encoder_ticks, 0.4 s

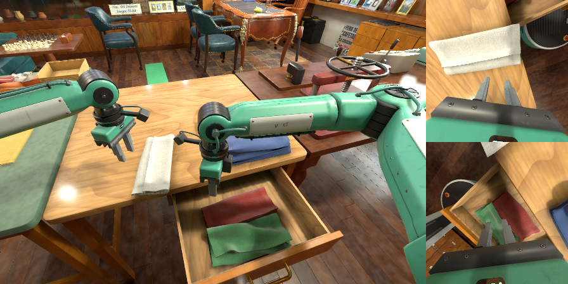R joints 91 29 -93 116 -84 87 15, 452 -58 849, -12 1 -99, 94 -33 -12, 23. L joints 94 42 -92 102 93 -90 -53, 585 190 889, 1 0 -100, -91 40 -1, 34. Torso joints 512. Base. Head -8 42. Camera 138 -11 1309, 73 -10 -67, -14 -99 0
3084,2383,985,3363,1098,3034,2217,23,3121,2525,1006,3214,3106,1020,1442,34,512,0,0,2048,1956,2526

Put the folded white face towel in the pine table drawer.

3105,2331,995,3330,1109,3038,2371,23,3115,2500,1015,3143,3102,1016,1224,34,511,0,0,2048,1957,2526
